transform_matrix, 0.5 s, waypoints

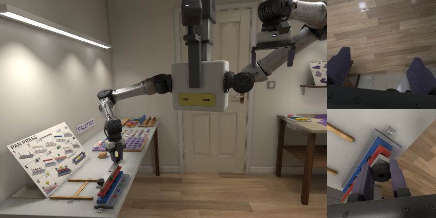R 379 -354 903, 0 0 -100, -91 41 0, 28. L 342 336 1347, 0 0 -100, 0 -100 0, 94. Base. Camera 1069 288 1333, -88 -44 -19, -44 90 -5
right matrix: -0.413 -0.911 -0.001 0.379 -0.911 0.413 -0.002 -0.354 0.002 0.000 -1.000 0.903; gripper: 0.028
left matrix: 1.000 0.001 0.000 0.342 0.001 -1.000 0.000 0.336 0.000 0.000 -1.000 1.347; gripper: 0.094
base: 0.000 0.000 0.000

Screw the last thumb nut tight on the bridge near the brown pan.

right matrix: -0.432 -0.902 -0.001 0.379 -0.902 0.432 -0.002 -0.354 0.002 0.000 -1.000 0.903; gripper: 0.044
left matrix: 1.000 0.001 0.000 0.342 0.001 -1.000 0.000 0.336 0.000 0.000 -1.000 1.348
